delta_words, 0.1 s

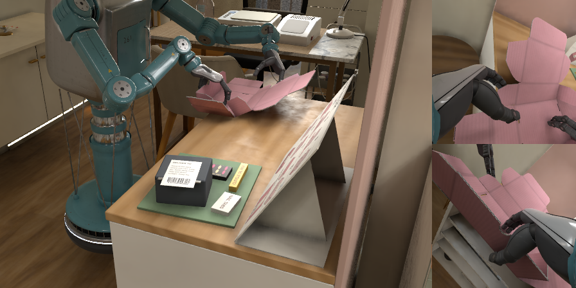R -1 653 1560, 8 99 -6, 98 -9 -19, 65, tips 15 8 125, 21 89 125, 4 87 125. L 190 620 1679, -57 43 -70, -78 -54 31, 70, tips 15 -4 124, 21 -89 125, 4 -90 125. Base. Camera 1486, 0 47 88, 100 -1 0

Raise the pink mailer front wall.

R left 2 down 14 near 2 tipleft 3 close 4t500502500i499496501m500500501 L left 23 down 4 away 7 tipnear 1 cw 1 tipright 8t500500500i500500500m500499500 B500500500
